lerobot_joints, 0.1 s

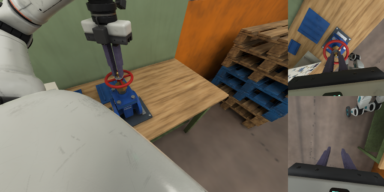R joints -8 125 1 71 126 -93 8, 382 -588 1128, 0 0 -100, 40 92 0, 45. L joints 134 77 -102 123 117 -111 -105, 309 338 1099, -1 0 -100, 42 -91 0, 16. Torso joints 358. Base. Head 40 49. Camera 130 50 1325, 50 43 -75, 64 -76 0
{"right_j1.pos": -8.5, "right_j2.pos": 125.4, "right_j3.pos": 0.7, "right_j4.pos": 70.8, "right_j5.pos": 126.0, "right_j6.pos": -93.0, "right_j7.pos": 8.5, "right_grip.pos": 35, "left_j1.pos": 134.3, "left_j2.pos": 76.6, "left_j3.pos": -101.6, "left_j4.pos": 122.7, "left_j5.pos": 116.8, "left_j6.pos": -110.9, "left_j7.pos": -105.3, "left_grip.pos": 13, "t1.pos": 358.4, "forward.pos": 0.0, "left.pos": 0.0, "turn_left.pos": 0.0, "pan.pos": 40.1, "tilt.pos": 48.7}

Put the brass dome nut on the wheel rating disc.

{"right_j1.pos": -8.5, "right_j2.pos": 125.3, "right_j3.pos": 0.7, "right_j4.pos": 70.9, "right_j5.pos": 125.9, "right_j6.pos": -93.0, "right_j7.pos": 8.5, "right_grip.pos": 35, "left_j1.pos": 135.5, "left_j2.pos": 76.4, "left_j3.pos": -103.3, "left_j4.pos": 122.4, "left_j5.pos": 117.0, "left_j6.pos": -110.6, "left_j7.pos": -131.2, "left_grip.pos": 8, "t1.pos": 358.9, "forward.pos": 0.0, "left.pos": 0.0, "turn_left.pos": 0.0, "pan.pos": 40.1, "tilt.pos": 48.7}
